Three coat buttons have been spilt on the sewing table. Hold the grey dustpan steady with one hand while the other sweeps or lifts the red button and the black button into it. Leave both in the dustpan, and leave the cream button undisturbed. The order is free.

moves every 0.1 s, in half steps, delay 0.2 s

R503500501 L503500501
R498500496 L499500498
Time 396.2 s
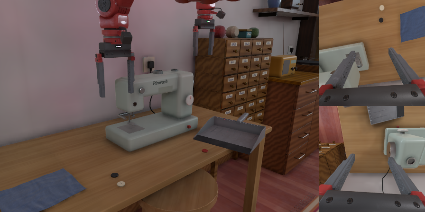C516 R547522525500600500419500441080e584440494 L469543427500600500419500441080e514470406

R502500499e496512493 L502498499
R509500504e500526491 L507498505
Re499530489
R514502501500502500469 L505500502500500500460
R520506494500508500500 L502502492500500500460
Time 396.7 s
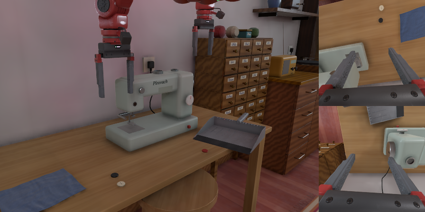C516 R547522525500600500419500441080e583442494 L469543427500600500419500441080e514470406

R537514485500518500500 L499506478500500500471
R554520478500530500500 L499512460
R566526471500542500500 L497520440
R571528471499548498500 L499528426
R569530472499552498500 L499536419
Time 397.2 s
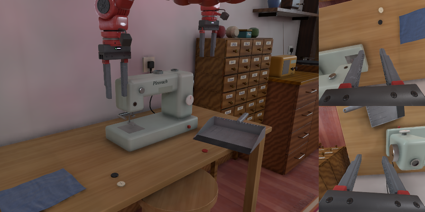C516 R553524523500600500414500450049e588454490 L469545424500600500419500441037e514471404

R566528476499552498500 L499542423
R562524476498554501500 L500544436
R558520478498554501500 L501544452
R556516481499554503500 L502540470
R555520480498554501500 L500532484
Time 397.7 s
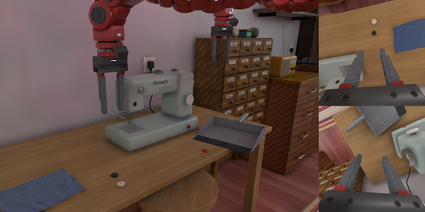C516 R564529518501600500403501477049e596468482 L469551411500600500419500442037e514476392

R556524481498552501500 L502520495
R556524481499552498500e511512453 Le497504504
R557528479499552498500e508512452 L503504501e501500502
R557528479499552498500e507510451 Le497498506
R560532477499552498500e508514452
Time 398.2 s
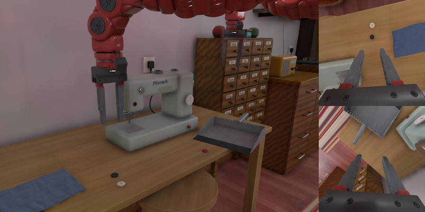C516 R576533514499600500401499516049e599472473 L469557407500600500419500442037e515479390

R563536478500552500500e509516450
R566544476500550500500e515514451
R564552475500546500500e515522456
R553552481499536498500
R536548487
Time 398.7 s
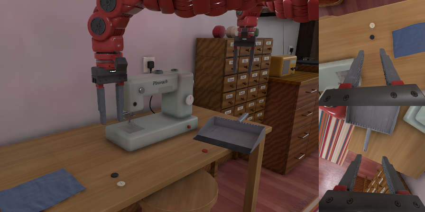C516 R587540509499600501413499549049e602475464 L469557407500600500419500442037e515478391

R520534494
R508522498500504500500
hold
hold
hold
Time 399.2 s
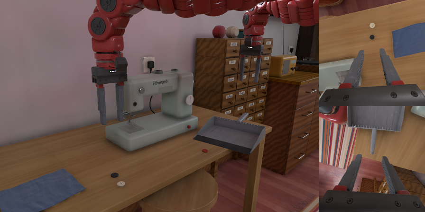C516 R593547507500600500420500560049e604479460 L469557407500600500419500442037e515478391

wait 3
R503502505 L504500503
hold
hold
L502498504
hold
hold
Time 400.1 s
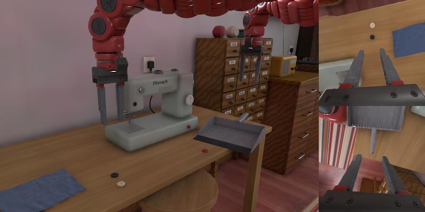C516 R593548507500600500420500560049e604479460 L469557407500600500419500442037e515478391

R501504502 L501502502
R501514502e497510499 L501514502e496514502
R501530502e497526499 L501528502e496530502
R501548502e497546499 L501548502e498548501
R499564503e499560498 L501562502e497558504
R499570503e502566499 L501570502e498562505
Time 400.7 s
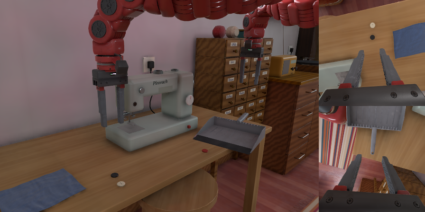C516 R593550507500600500420500560049e604480460 L469560407500600500419500442037e515480391

R499568503e499562498 L503566501e498560505
R501566502e499562498 L502564499e497560504
R501564502e498562496 L500562500e498560501
R503558501e498558496 L500556500e496558502
R501558502e496558497 L501556502e496558502
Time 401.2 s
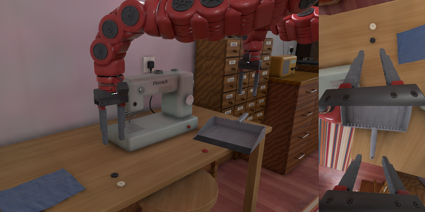C516 R593563507500600500420500560049e605492460 L469572407500600500419500442037e515491391

R500560500e496558497 L500558500e498560501
R501560502e496560497 L501558502e498562501
R501554502e495558498 L501552502e497560499
R501538502e495544498 L501538502e495546498
hold
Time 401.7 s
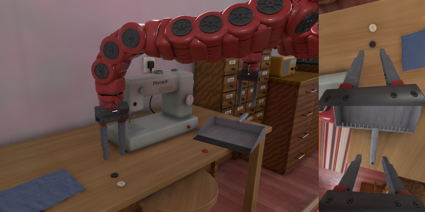C516 R593575507500600500420500560049e605504460 L469584407500600500419500442037e515503391

hold
hold
hold
R500512504 L503504501
R499524507 L502506499
R499544510500498500500 L502514499
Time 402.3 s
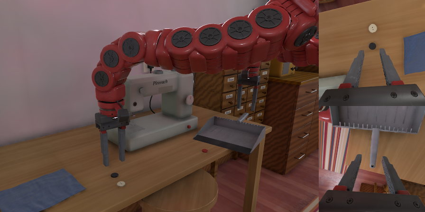C516 R593578507500600500420500560049e604509460 L469587407500600500419500442037e515509391

R499560510 L500520500
R499566507498498501500 L500528500
R501562506 L498530501
R499548503 L498528501
R500534500500498500464 L500522500
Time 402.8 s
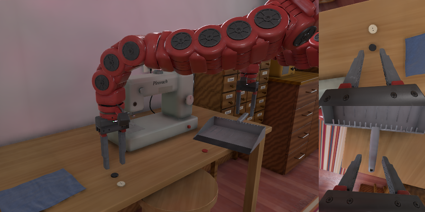C516 R593586509500600500419500559049e607513462 L469590407500600500419500442037e515510392

R501520502 L503518501
L503512501
R499506503501500502500
hold
R501502502 L499500503
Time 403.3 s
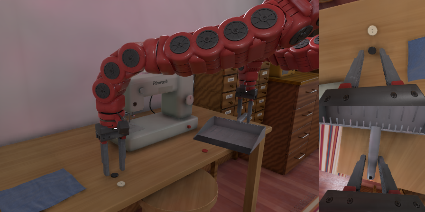C516 R593592509500600500419501558022e608516463 L469595406500600500419500442037e514511394

hold
R501502502500500500492
hold
hold
hold
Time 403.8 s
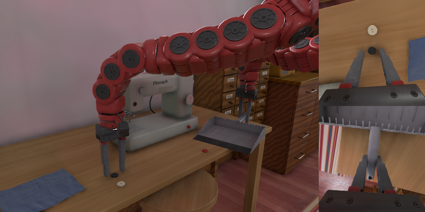C516 R593592509500600500419500558019e609517463 L469595407500600500419500442037e514511394

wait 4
R500504500
hold
hold
L501502502
L501506502
L501510502
L500514500
L502514499
L502516499
L504516500
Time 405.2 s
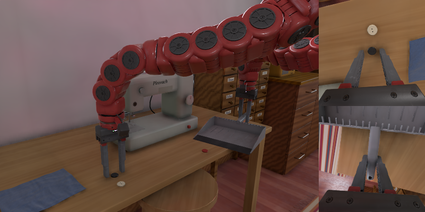C516 R593592509500600500419500558019e609517463 L468596407500600500419500442037e514512395

L503516501
R501502502 L503500501
hold
hold
hold
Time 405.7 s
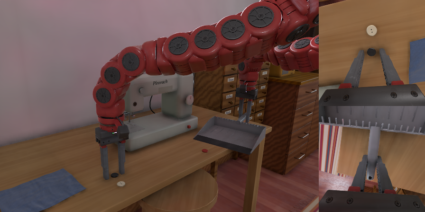C516 R593592508500600500419500559019e609517463 L468598407500600500419500442037e514512396

hold
hold
L503500501500500500475
hold
hold
hold
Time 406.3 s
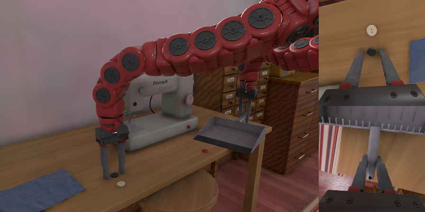C516 R593592509500600500419500558019e609517463 L468598406500600500419500442037e514512395

hold
hold
L501494502
L501484502
L501472502
L501464502
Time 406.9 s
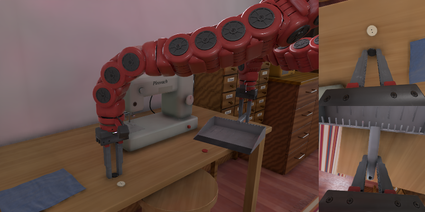C516 R593592509500600500419500558019e609517463 L468597407500600500419500442021e514512395

L501466502
L501476502
hold
hold
hold
